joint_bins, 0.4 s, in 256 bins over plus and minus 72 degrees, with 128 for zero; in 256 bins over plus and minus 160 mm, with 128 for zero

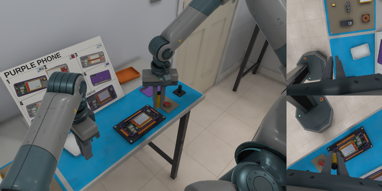R joints 136 0 -131 107 -43 50 113, 495 41 932, 0 0 -100, 67 75 0, 14. L joints 104 69 -83 119 -76 104 -38, 476 391 976, 0 0 -100, 100 0 0, 9. Torso joints 583. Base. Camera 83 537 1545, 53 -53 -66, -70 -71 0

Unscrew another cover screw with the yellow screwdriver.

134 121 118 129 143 119 165 0 128 128 128 128 128 128 128 19 128 128 128 128
